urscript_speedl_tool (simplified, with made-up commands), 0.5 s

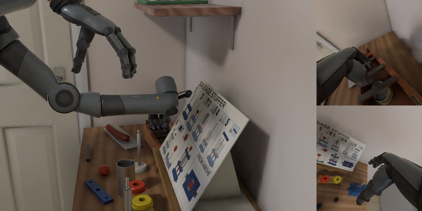R -116 148 710, 0 100 0, 98 0 -21, 96, tips 17 -13 122, 29 106 123, 6 107 125, -18 107 121. L 15 504 1272, 10 99 6, 40 1 -92, 20, tips 17 -29 123, 25 -66 125, 6 -66 124, -14 -67 122. Base. Camera 588, 0 31 95, 100 1 0

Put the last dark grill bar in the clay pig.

right: speedl(in_tool([0.000, 0.000, 0.000, 0.00, 0.00, 0.00]), a=5)
right: rq_move(0)
right: set_thumb([0.000, 0.000, 0.000])
right: set_index([0.000, 0.000, 0.000])
right: set_middle([0.000, 0.000, 0.000])
right: set_ring([0.000, 0.000, 0.000])
left: speedl(in_tool([-0.163, -0.106, -0.075, -0.02, -0.07, -0.02]), a=5)
left: rq_move(194)
left: set_thumb([0.000, 0.001, 0.002])
left: set_index([0.000, 0.000, 0.000])
left: set_middle([0.000, -0.002, 0.002])
left: set_ring([-0.001, 0.000, -0.002])
set_base([0.000, 0.000, 0.000])
